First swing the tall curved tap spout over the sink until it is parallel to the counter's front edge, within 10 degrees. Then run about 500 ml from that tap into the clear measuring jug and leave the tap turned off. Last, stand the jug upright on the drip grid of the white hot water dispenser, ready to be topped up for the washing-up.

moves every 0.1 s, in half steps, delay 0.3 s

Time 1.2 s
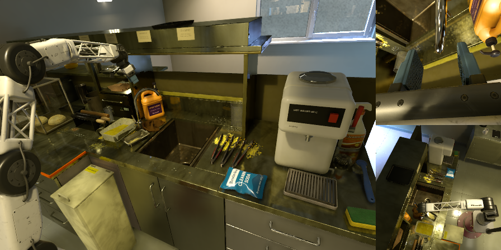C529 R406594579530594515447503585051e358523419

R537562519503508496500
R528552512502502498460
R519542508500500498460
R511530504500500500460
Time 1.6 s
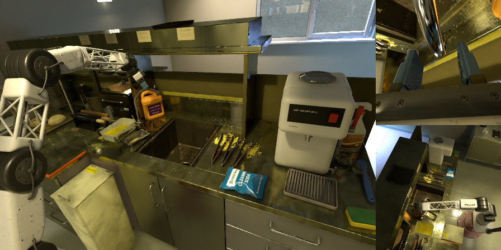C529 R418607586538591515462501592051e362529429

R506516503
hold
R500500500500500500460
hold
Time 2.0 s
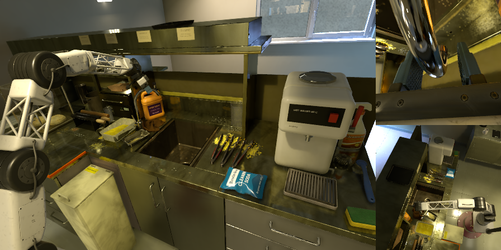C529 R422615588539591515462500593049e365532433

hold
hold
R501500496500508498500
R502500490500514498500
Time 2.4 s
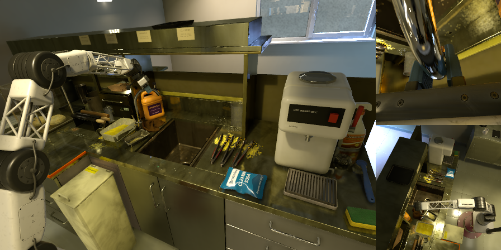C529 R422616588539591516461500592021e365532433

R506500479500526498500
R508500467500536500500
R508500459500542500500
R505500452500546500500
R502500449500548500500
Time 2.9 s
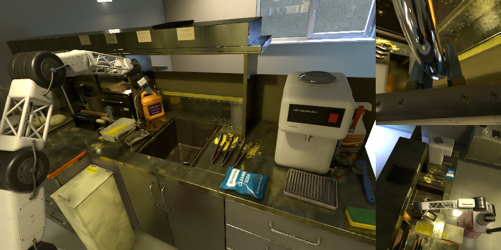C529 R423616585540591513469500595021e365532432

R497500451500548500500
R493500452500548500500
R489500453500546500500
R486500457500542500500
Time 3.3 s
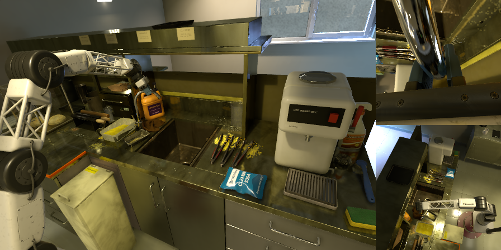C529 R424616576542591499501500600021e365531430

R487500463500536498500
R489500473500526498500
R493500482500516500500
R496500491
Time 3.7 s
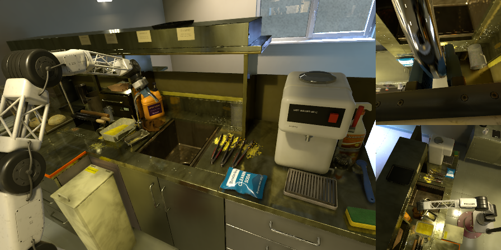C529 R423616568540591487531500595021e364530428

hold
hold
hold
R500500498500498500531
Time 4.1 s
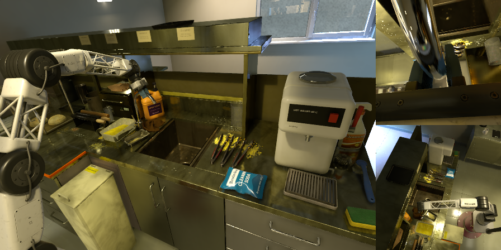C529 R421616563538591480547500588021e364529427

hold
hold
hold
hold
hold
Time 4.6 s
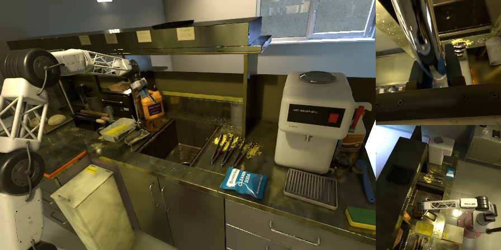C529 R421616563537590480547500588024e364529427

R500496500
R500486500
R504472499
R511460494
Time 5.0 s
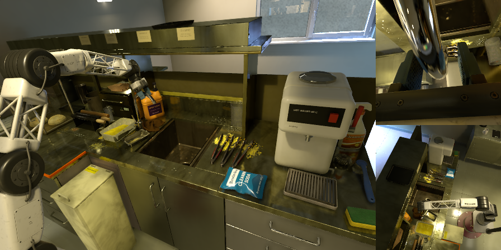C529 R421616563538591480546500589052e364529427

R527456487502498502495
R551460477503494505500
R575474471503492505500
R592496467501490504500
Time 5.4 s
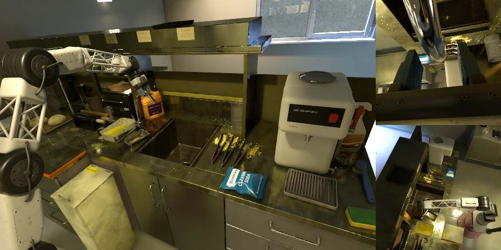C529 R423609562537591480546500589052e364528425

R604518469501488504500
R606536477501490504500
R602552487501490504500
R601562493502490502500
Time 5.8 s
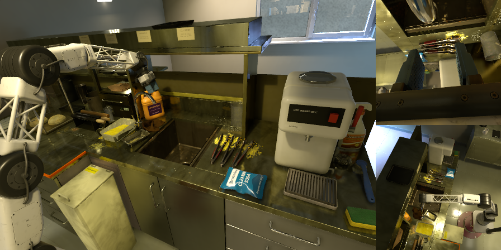C529 R440606555535592484540500592047e369526420

R603564495502492500500
R602564497502492502500
R602562501502492502500
R603554505502492502500
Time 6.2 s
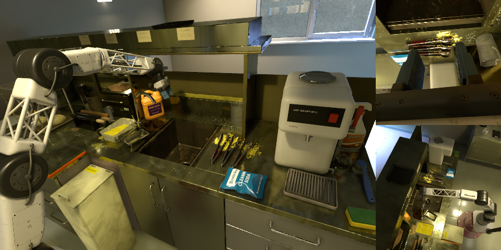C529 R462617553534593488533500594047e378529422

R607546514502492502500
R610534523501492504500
R612528532501490504500
R614522534501492504500
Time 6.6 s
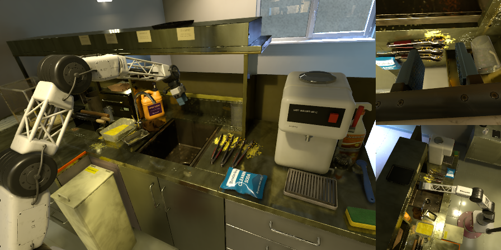C529 R484629553532594491528500596047e390537428

R613520536501492504500
R613520536501492504500
R611520537502492502500
R609522535501492504500
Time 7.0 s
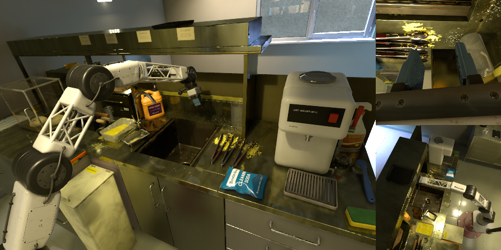C529 R508635560529595493522501598047e405549437

R605520534501492504500
R596518531502494502500
R577514525502494502500
R556510517
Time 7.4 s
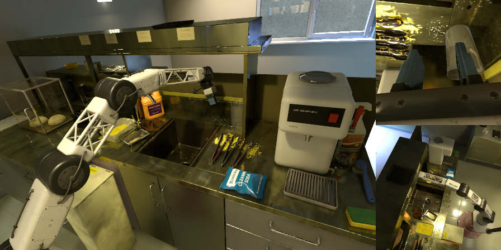C529 R532639567526597495516501599047e422566447

R533506510502498500500
hold
R502500500
hold
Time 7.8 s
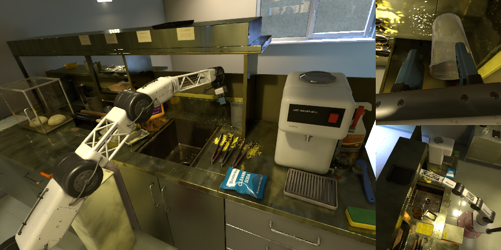C529 R547642572524597497513500599047e434584454

R500500500
R505502497500500500495
R514502490501500496500
R530500479500502492500
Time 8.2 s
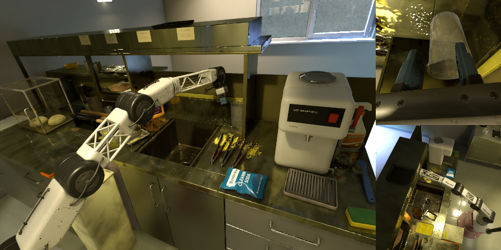C529 R548642572524597497512500599047e435586454

R553500467500502488500
R567506458501504484500
R569512456501504482500
R561520467501502484500
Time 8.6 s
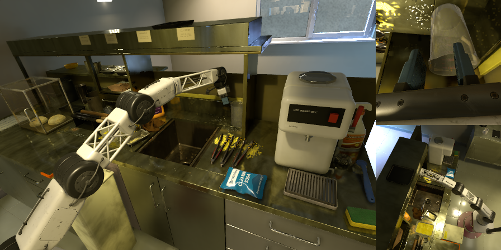C529 R553642569528596497513499599042e436585453

R551534477503502486500
R537544489502502490500
R525546497
R518540499500500498460
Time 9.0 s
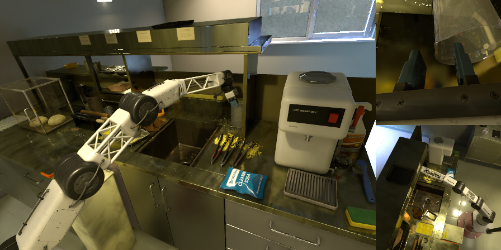C529 R567645561539592497515497599042e440585449

R513526498500500498460
R506512499500500498460
hold
R500500500500500500465
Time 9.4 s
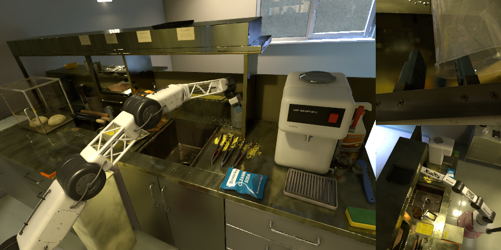C529 R572654560542591498515496599042e443589449

R500500500
hold
hold
hold
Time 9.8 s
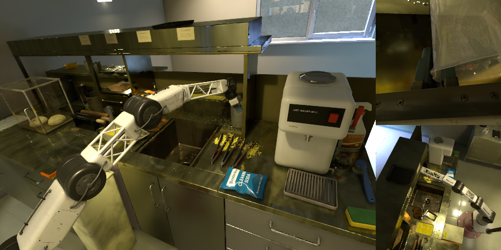C529 R572655560542591498515495599010e444590449

hold
R500492500
R498482500
R490470500500498500500
R476464499500496500500
R448466496500492500500
R424476494500486500500
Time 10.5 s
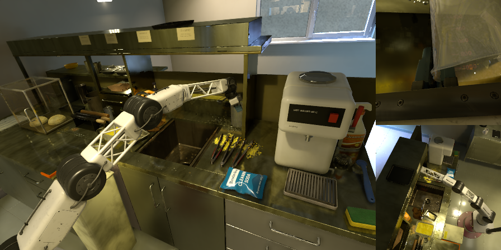C529 R572654560542591497515496599009e444590449

R403484494500482500500
R392496492500482500500
R382498490500480500500
R378500491502478502500
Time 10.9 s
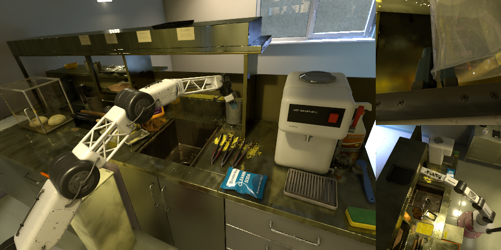C529 R562647559543590500509496599009e436578446

R376500491502478502500
R374500490500478502500
R378506489500478500500
R382518490500474500500
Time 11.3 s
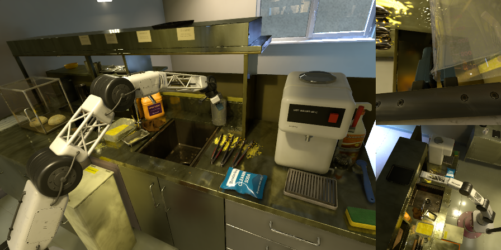C529 R538647557542590507494495600009e420559438

R387534486500470502500
R391550483500466502500
R398562481500462500500
R400570481500460500500
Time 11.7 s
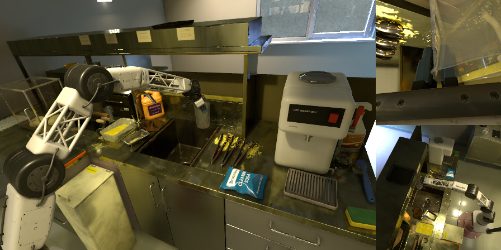C529 R511649555541590514476495597009e405546431

R404576482500462502500
R408580480500464502500
R412586481500470500500
R417592484500476500500e485502513
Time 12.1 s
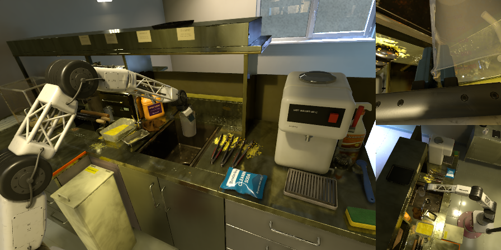C529 R488661552535590524451496587009e396540425

R426600484500482502500
R431602487500486502500
R441602491500490500500
R453600491500494500500
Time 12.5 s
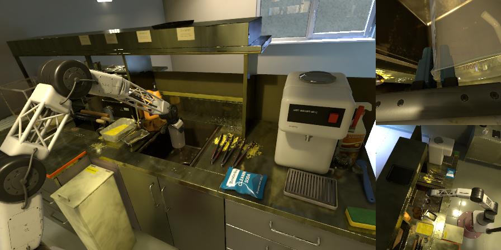C529 R469680548529590531432496574009e391540426

R467590494502496500500
R480576498502496500500
R490556498
R498534500
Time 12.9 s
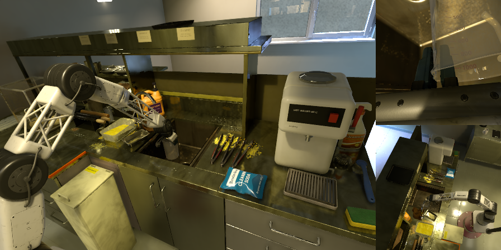C529 R457702545526591533427496568009e391546432

R500516500
hold
hold
hold
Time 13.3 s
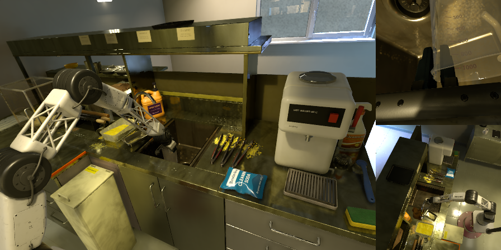C529 R454714545525590535426495567009e392552437

R500504500
R500510500
R500518500
R500522500
R498520500
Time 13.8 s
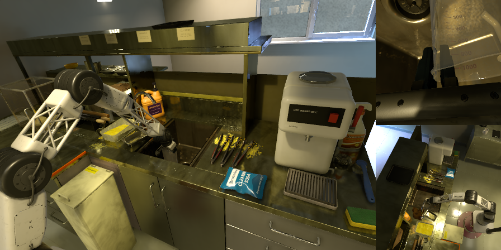C529 R454716545525590534426495567009e393552438

R498514500
R500508500
hold
hold
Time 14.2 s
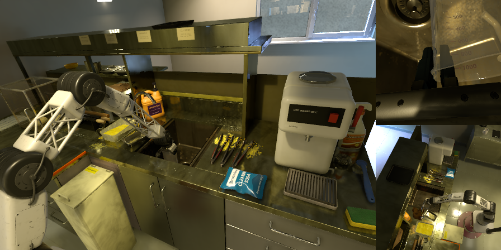C529 R454720545525590534426495567009e394555440

R500504500500500500533
hold
hold
hold
hold
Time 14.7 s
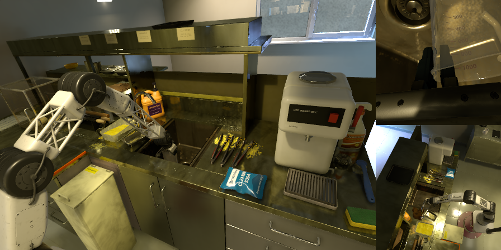C529 R454720545525591534426495567009e394555440

hold
hold
hold
R498496498
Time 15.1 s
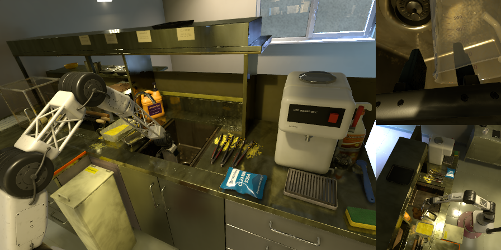C529 R454721545525590534426495567042e394555440

R497486495
R494470491
R488452486
R486434479498502502500
R487418471495504503500
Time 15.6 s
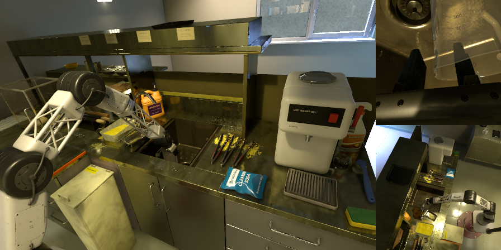C529 R453719545525590534426495567042e393554439

R489406463491506504500
R491398462487508506500
R487394463486512508500
R478396467486514510500
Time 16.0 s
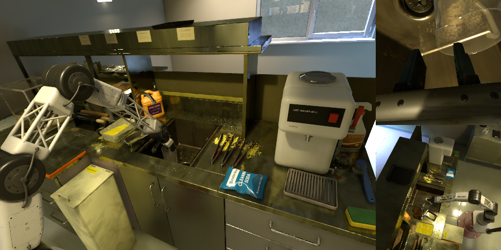C529 R451706540525591533427495568042e389545431

R463400479486518510492
R444408493490522508500
R428414505493524505500
R418418513495526505500
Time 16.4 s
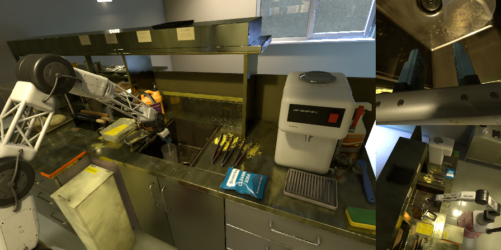C529 R446681532522595521434499575042e381533418

R413420518497528506500
R411422520497528504500
R410424522497528504500
R409432527497528504500
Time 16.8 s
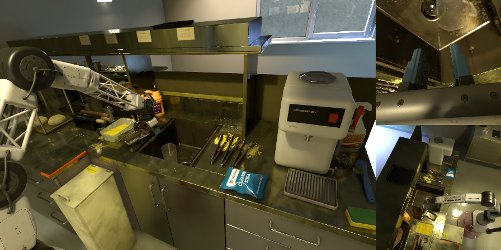C529 R431663533521597513449500586034e371526410

R409448540499528504500
R409462552500528502500
R409478562500530502500
R407488570500532502500
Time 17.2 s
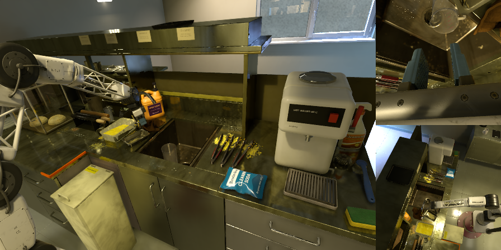C529 R411648539521598507468500595034e362521405

R408496574500532502500
R410496575500530500500
R424504577500530500500
R445516583500532502500
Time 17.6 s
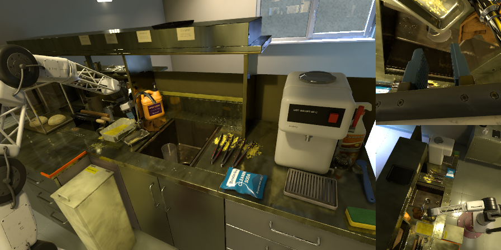C529 R392643552521598502491500600034e356523412

R472534584500530502500
R497546581502528502500
R514558566502522502500
R518562546500516500500
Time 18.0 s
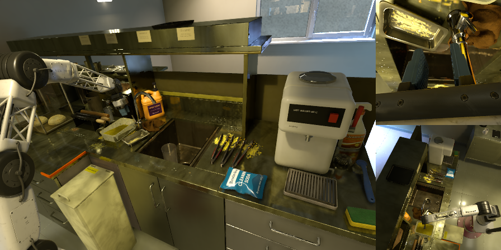C529 R377645570520598497514500599034e352530427

R515560527500510500500
R512552510
R510540500502500500466
R507526497
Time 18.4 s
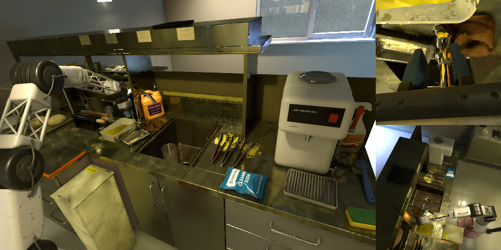C529 R379657582519598494529501596034e353541443

R502514498
R500506500
hold
hold
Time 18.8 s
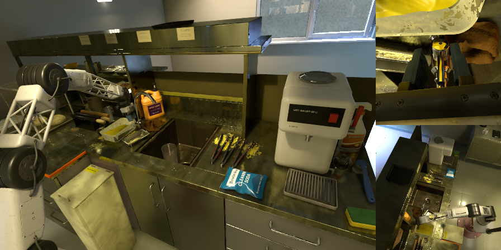C529 R381664583519598494529500596034e355545447

hold
hold
hold
R498500498505500497500
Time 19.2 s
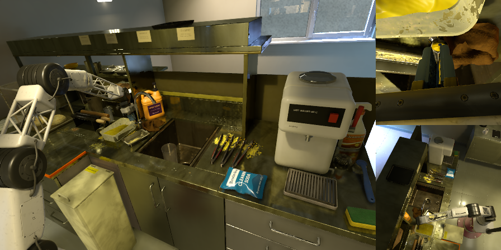C529 R381665583519598495529500596009e355545447

R499500496513500494500
R497500493523502488500
R498502491530502483500
R496502491534500482500
R496504489534500482500e485470461
R498504489534500482500
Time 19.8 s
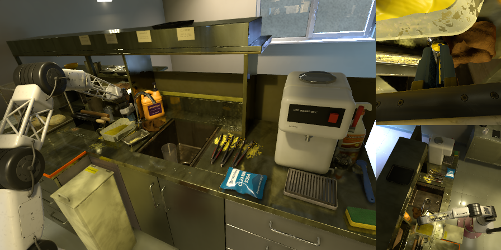C529 R381665582523597502529491595009e354543444

R498504491534498484500
R498504491532498484500
R498506491532498484500
R498504491527498487500
